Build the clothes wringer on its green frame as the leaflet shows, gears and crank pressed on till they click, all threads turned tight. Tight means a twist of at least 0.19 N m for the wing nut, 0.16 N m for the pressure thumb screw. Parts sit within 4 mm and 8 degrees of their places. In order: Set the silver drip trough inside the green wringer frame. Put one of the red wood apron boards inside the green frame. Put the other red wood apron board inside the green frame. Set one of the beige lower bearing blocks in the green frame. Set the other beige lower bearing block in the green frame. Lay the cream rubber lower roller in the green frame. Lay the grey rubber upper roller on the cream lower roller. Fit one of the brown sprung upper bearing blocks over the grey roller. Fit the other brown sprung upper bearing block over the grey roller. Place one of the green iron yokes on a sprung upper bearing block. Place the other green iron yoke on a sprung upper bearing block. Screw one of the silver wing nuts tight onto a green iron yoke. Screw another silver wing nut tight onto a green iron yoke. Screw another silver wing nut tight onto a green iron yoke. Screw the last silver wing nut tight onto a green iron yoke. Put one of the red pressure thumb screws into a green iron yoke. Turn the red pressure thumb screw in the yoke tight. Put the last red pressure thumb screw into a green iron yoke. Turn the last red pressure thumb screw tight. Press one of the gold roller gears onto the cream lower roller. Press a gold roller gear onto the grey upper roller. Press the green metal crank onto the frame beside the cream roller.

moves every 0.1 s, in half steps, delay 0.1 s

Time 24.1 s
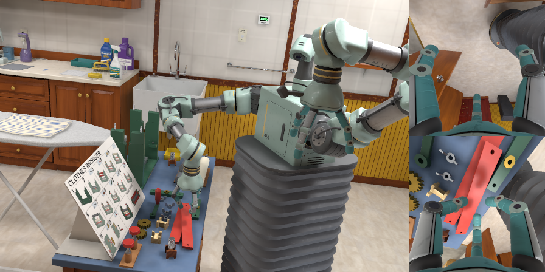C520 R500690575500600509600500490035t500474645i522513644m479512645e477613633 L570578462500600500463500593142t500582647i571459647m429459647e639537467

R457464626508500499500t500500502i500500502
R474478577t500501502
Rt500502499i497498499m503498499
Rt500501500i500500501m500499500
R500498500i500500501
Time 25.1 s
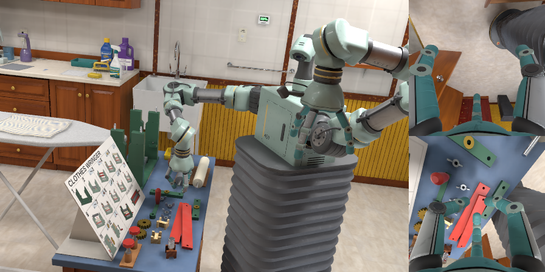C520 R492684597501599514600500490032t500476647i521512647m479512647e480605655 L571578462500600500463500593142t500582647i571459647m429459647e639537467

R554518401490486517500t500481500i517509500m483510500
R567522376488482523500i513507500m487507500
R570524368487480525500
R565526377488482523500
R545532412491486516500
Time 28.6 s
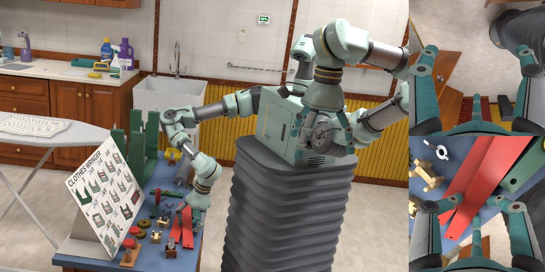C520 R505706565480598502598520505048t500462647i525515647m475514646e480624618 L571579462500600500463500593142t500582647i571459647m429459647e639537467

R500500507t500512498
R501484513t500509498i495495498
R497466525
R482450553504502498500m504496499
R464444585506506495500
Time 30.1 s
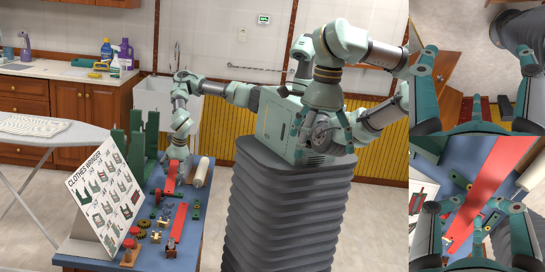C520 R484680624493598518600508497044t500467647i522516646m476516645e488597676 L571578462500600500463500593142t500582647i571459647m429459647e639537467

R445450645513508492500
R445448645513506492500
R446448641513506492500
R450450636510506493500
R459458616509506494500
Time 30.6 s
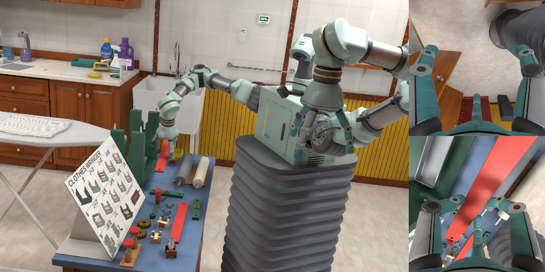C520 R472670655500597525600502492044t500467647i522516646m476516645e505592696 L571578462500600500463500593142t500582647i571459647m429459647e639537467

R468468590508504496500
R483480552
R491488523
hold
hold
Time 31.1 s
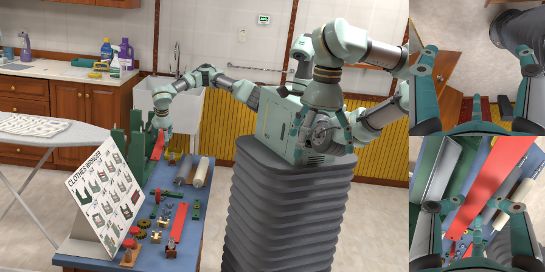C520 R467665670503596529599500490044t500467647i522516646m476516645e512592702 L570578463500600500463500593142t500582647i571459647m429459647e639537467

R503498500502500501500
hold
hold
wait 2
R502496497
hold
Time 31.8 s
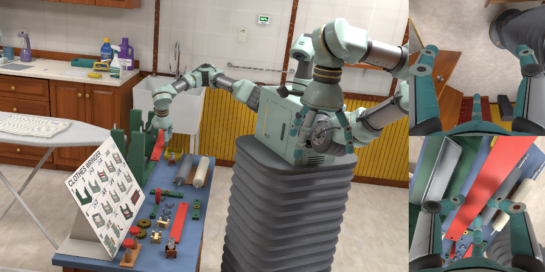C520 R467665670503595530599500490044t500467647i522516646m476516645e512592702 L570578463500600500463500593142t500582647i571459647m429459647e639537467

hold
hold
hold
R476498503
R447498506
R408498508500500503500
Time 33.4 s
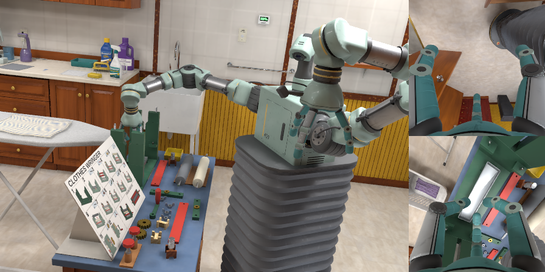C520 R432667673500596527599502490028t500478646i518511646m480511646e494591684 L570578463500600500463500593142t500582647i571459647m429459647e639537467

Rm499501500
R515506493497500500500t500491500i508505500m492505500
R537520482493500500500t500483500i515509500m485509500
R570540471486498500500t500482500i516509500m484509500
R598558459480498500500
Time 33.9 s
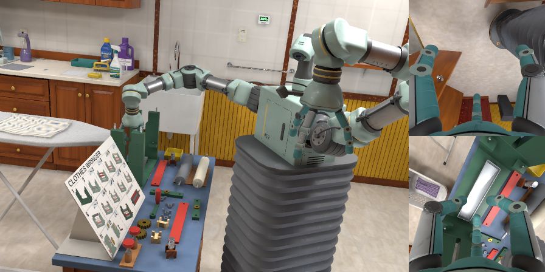C520 R434668672500597525600503490048t500467646i527516647m473516646e495592686 L570578462500600500463500593142t500582647i571459647m429459647e639537467

R616570450476496500500
R625576445474496499500
R622576447474496499500
R612574450474498499500
R587568461480498500500
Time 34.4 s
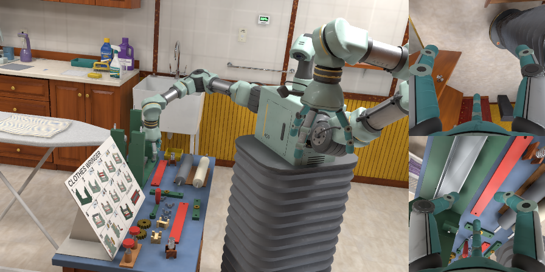C520 R456683662500600510600501493072t500456646i538522646m462522646e507598698 L571578463500600500463500593142t500582647i571459647m429459647e639537467

R555564475
R528546488493500500500
R511526495
R503508500498500499500
hold
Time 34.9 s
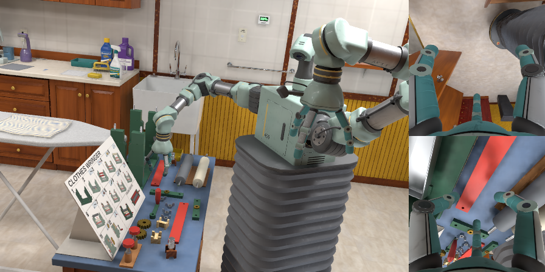C520 R468696656500600500600500493072t500456646i538522646m462522646e510603701 L570578462500600500463500593142t500582647i571459647m429459647e639537467

hold
R503500500
R503522500
R503546500
R503556500
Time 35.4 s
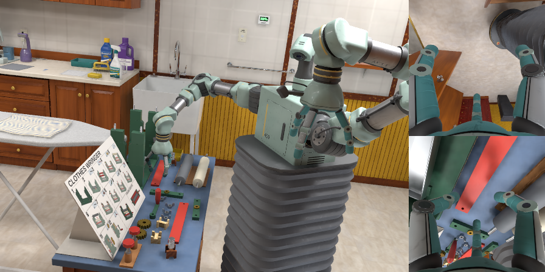C520 R468697656500600500600500494072t500456646i538522646m462522646e510603700 L571578462500600500463500593142t500582647i571459647m429459647e639537467

R506550499
R514530498
R523512499
R524492500
R518480503
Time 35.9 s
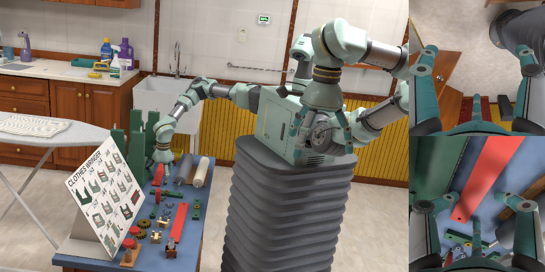C520 R469706655500600500600500494073t500455646i538522646m462522646e508607698 L570578462500600500463500593142t500582647i571459647m429459647e639537467

R508468513500498500500
R502460528500496500500
R496462561500492500500
R493470589500488500500
R491480599500488500500
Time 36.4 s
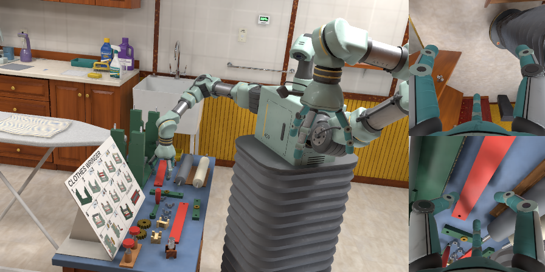C520 R471701660500600500600500496072t500455646i538522646m462522646e513604703 L570578462500600500463500593142t500582647i571459647m429459647e639537467

R493484586500490500500
R495488555
hold
hold
hold
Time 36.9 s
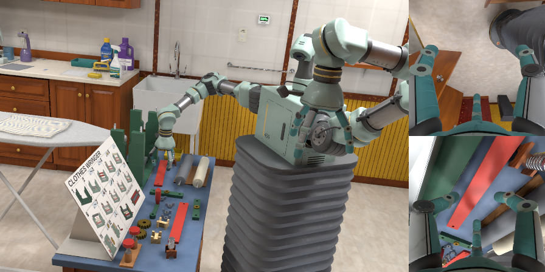C520 R470698675500600500600500502072t500455646i538522646m462522646e521602708 L571578463500600500463500593142t500582647i571459647m429459647e639537467

hold
R504520501500502500500t500503500i498499500m503499500
R504542501499506502500i495497500m504498500
R504556501i498499500m502499500e473510483
R503548500t500503500i496498500m504498500
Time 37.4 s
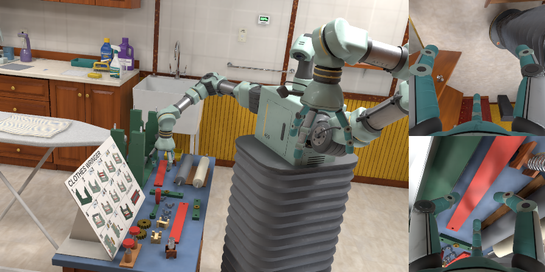C520 R470701675500600500600500501068t500457646i536521647m464521646e519603707 L571578462500600500463500593142t500582647i571459647m429459647e639537467

R503528500t500501500i501500500m500500501
R502512501m499500500
R504504501
hold
Ri502501501m498501501
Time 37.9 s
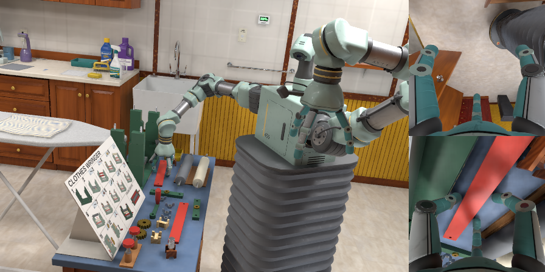C520 R470707675500600500600500499064t500459646i534520646m466520646e517604705 L571578462500600500463500593142t500582647i571459647m429459647e639537467

Rt500504500i497499501m502499501
Rt500512500i490495501m510495501
hold
Rt500498500i489494500m511494500
Rt500502499i498499499m502499499
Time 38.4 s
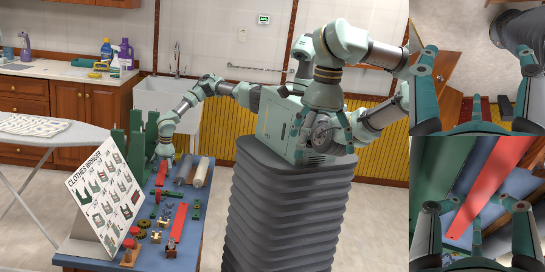C520 R470706675500600500600500499053t500467647i530518647m470518647e516604705 L571578462500600500463500593142t500582647i571459647m429459647e638537467

Rt500507498i497497498m503497498
Rt500513497i495496497m505496497
Rt500510497i494495498m506494498
Rt500508498i495494498
Ri496494499m504493499
Ri497493499
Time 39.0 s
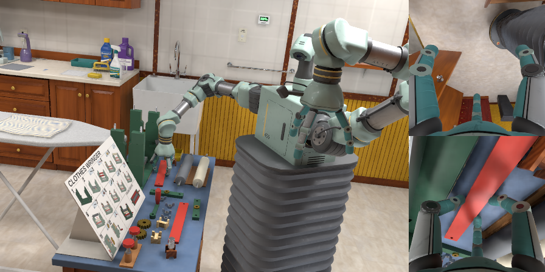C520 R469707675499600500600501499048t500467646i527517645m474517646e517604705 L570578462500600500463500593142t500582647i571459647m429459647e638537467

R503496502
R503488502
R504472501
R506456499t500509498i498494499m502493499
R507462500
R506476499
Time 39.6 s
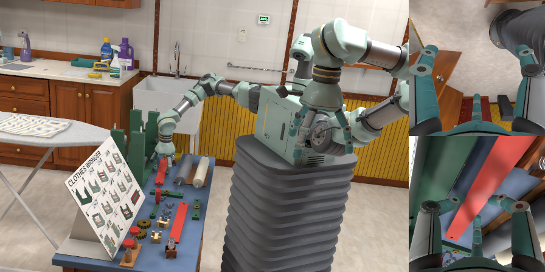C520 R470704676500600500600500499048t500466647i527516646m474516646e518603706 L570578463500600500463500593142t500582647i571459647m429459647e639537467

Ri494496498m506496497
hold
hold
R500498476
R500498451496500502500m502494499
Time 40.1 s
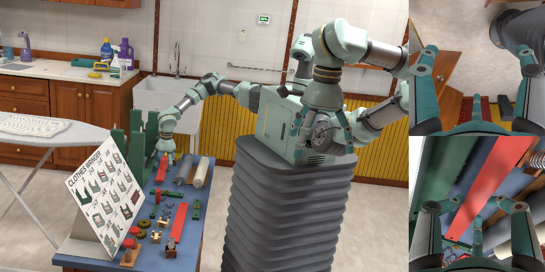C520 R470701675500600500600500499045t500467647i525516645m476516645e520603707 L570578462500600500463500593142t500582647i571459647m429459647e639537467

R502498425493500503500
R501500420492500501500m503495499
R501502427493500503500
R499508446494500501500
R502516470
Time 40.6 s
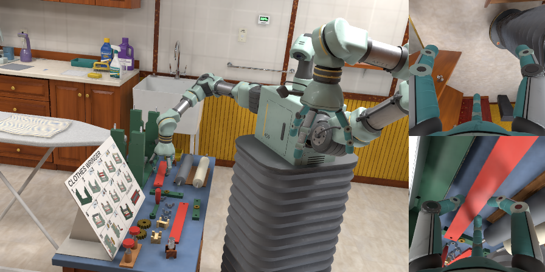C520 R470702662499600496600501499045t500467647i524517645m476516645e515604704 L570578462500600500463500593142t500582647i571459647m429459647e639537467

R502520487497500500500
R502516497
hold
hold
hold
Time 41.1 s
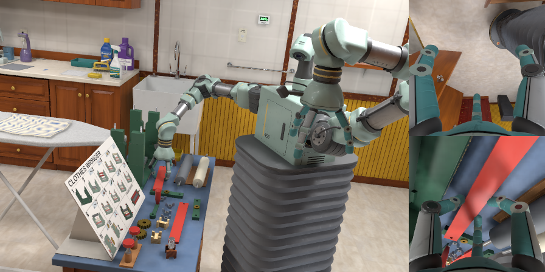C520 R470705658498600494600502499045t500467647i524517645m476516645e512605702 L570578463500600500463500593142t500582647i571459647m429459647e639537467

hold
hold
hold
hold
hold
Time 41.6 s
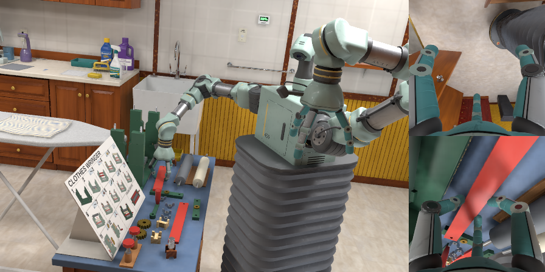C520 R470705658498600494600502499045t500467647i524517645m476516645e512605702 L570578462500600500463500593142t500582647i571459647m429459647e639537467

hold
hold
hold
hold
hold
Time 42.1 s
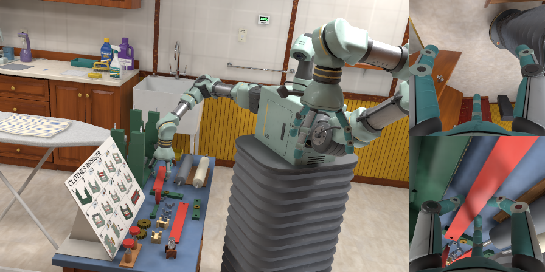C520 R470705658498600494600502499045t500467647i524517645m476516645e512605702 L570578462500600500463500593142t500582647i571459647m429459647e639537467

hold
hold
Ri498495499m504495498
hold
hold
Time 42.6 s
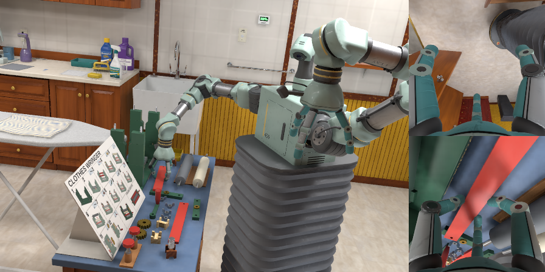C520 R470705658498600494600502499045t500467647i524517645m476516645e512605702 L571578462500600500463500593142t500582647i571459647m429459647e639537467

hold
hold
hold
hold
Rt500508498
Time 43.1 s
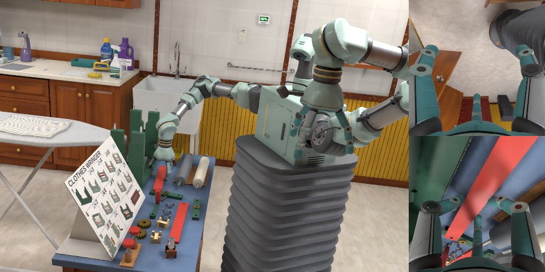C520 R470705658498600494600502499045t500467647i524517645m477516645e512605702 L571578462500600500463500593142t500582647i571459647m429459647e639537467

Rt500504499i499498499m502498499
Rt500499500i501500500m499500500
Rt500498500i501501500m498501500
Rt500497500i503501500m497501500
Rt500497500i504502500m496502500
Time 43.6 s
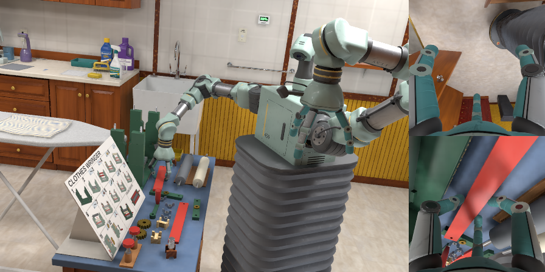C520 R470705658498600494600502499047t500465647i524517645m476517645e512605702 L570578462500600500463500593142t500582647i571459647m429459647e639537467

Rt500492500i509504501m491504501
Rt500494500i509503501m491503501
Ri507502501m492502501
Ri504501501
hold
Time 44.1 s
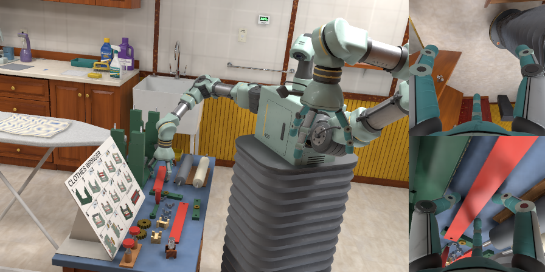C520 R470705658498600494600502499066t500458647i534521646m466521646e512605702 L570578462500600500463500593142t500582647i571459647m429459647e639537467

R503498500501500498500i502500500
R502500497502500497500i501500500
R502502497m499500501
R501500498501500496500
Rm499500500
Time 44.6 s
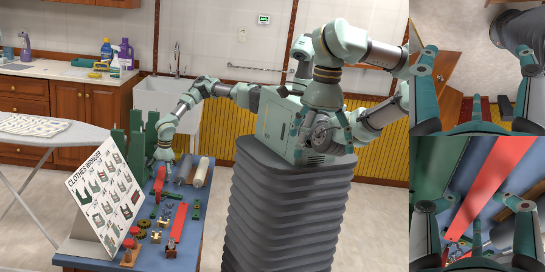C520 R470706658500600495600500499069t500457647i537521647m464521647e511606701 L570578462500600500463500593142t500582647i571459647m429459647e639537467

hold
hold
R503498500t500501500i499499500m501500500
Rt500510500i492495500m508495500
Rt500512500i490494500m510494500
Rt500513500i489494500m510494500
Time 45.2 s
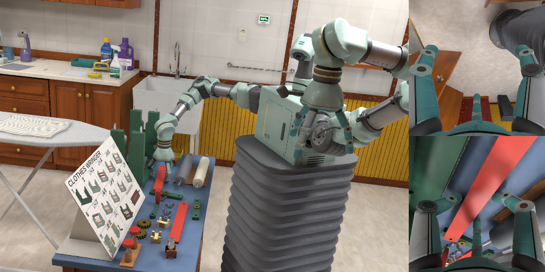C520 R470706658501600495600499499059t500463647i533519647m467519647e511606701 L570578462500600500463500593142t500582647i571459647m429459647e639537467

Rt500499500i490494500m510494500
Rt500504498i498498499m502498499
Rt500508497i497495497m504495497
Rt500512496i498496497
Rt500512497i496494498m504494498
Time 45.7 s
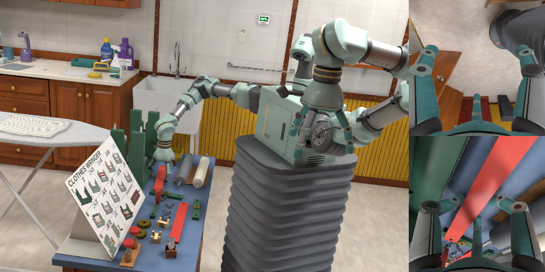C520 R470706658501600495600499499046t500466647i525516646m475516646e511606701 L570578462500600500463500593142t500582647i571459647m429459647e639537467

R500480503502502501500t500510498
R500454507507502500500i497493499m503493499
R494416518516504499500
R491382530527506497500e506462509
R488356541535510496500e503456507
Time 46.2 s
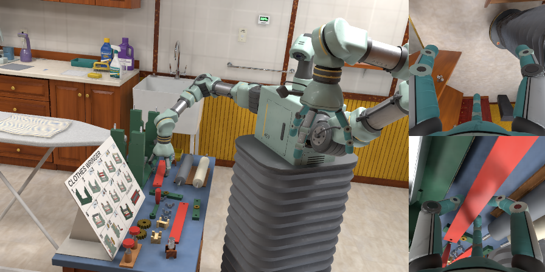C520 R469698660501600500600499498046t500466647i525516646m475516646e512604702 L570578463500600500463500593142t500582647i571459647m429459647e639537467

R487344545542512496500t500511497i498493498m502493498e498456496
R488356541540512496500e491460491
R490382535534510497500e485464487
R494420523524506497500
R498456513i499493499m501493499
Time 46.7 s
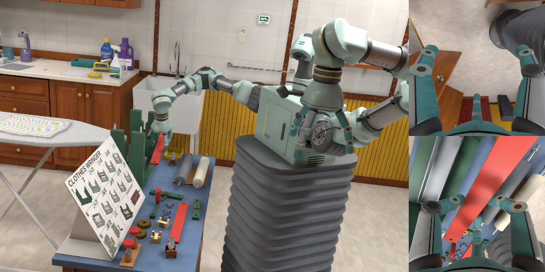C520 R467669669504597526599498489046t500466647i525515646m475516646e513595703 L570578462500600500463500593142t500582647i571459647m429459647e639537467

hold
hold
hold
R497498500
R474498501
R446498503
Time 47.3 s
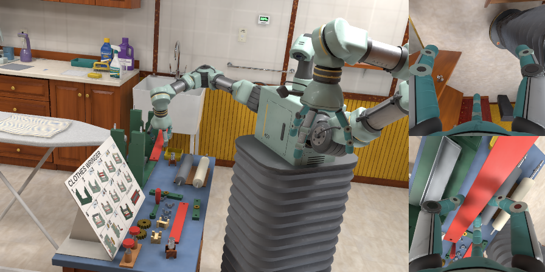C520 R466666670505595529599498489046t500466647i525516646m475516646e511593702 L570578463500600500463500593142t500582647i571459647m429459647e639537467

R411498508500498503500
R387500510
R371500512501496506500
R369502512
R380506513497498505500
